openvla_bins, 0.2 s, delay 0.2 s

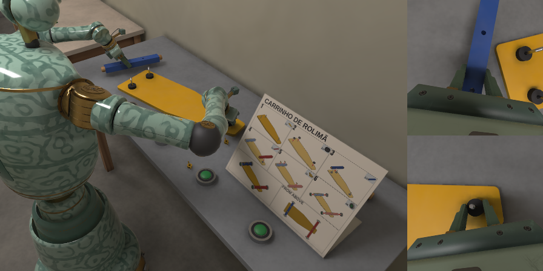R 101 -61 1284, 29 30 91, 84 37 -40, 34. L -379 -362 1592, 45 50 74, 42 61 -67, 37. Base. Camera 1648, 1 -74 -67

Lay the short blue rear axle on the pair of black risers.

128 128 128 128 128 128 56 128 114 116 128 128 128 63 128 128 128
